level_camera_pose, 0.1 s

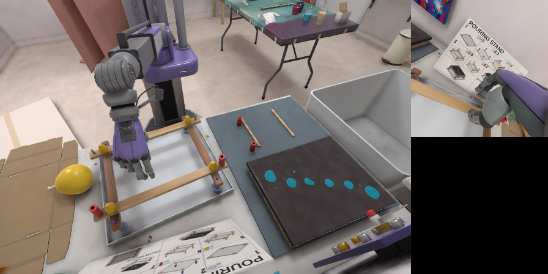R -166 436 271, 1 100 -3, 23 -3 -97, 42, tips 15 19 122, 24 76 123, 6 76 123, -9 31 78, -18 32 70. Base. Camera 639, -2 76 64, 100 3 0
R458609318501600497523497403042t500500500i500500500m500500500r500500500l500500500 B500500500

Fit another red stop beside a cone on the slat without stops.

R472610325502600499528498404042i500501500m500501500r500500499l500500501
